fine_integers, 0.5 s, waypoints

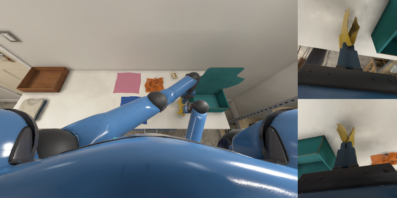R 351 -272 146, 26 0 -97, 1 100 0, 2. L 427 -273 145, -26 0 -97, 0 -100 0, 3. Base. Head 0 63. Camera 94 0 846, 46 0 -89, 0 -100 0
35128,-27188,14595,80,28825,-11,230,42684,-27256,14533,-31123,17,4130,265,0,0,0,-1,10979

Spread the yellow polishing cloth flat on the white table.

35118,-27194,14594,79,28827,-7,0,42694,-27275,14531,-31122,10,4123,0,-3,-6,-1,3,10980
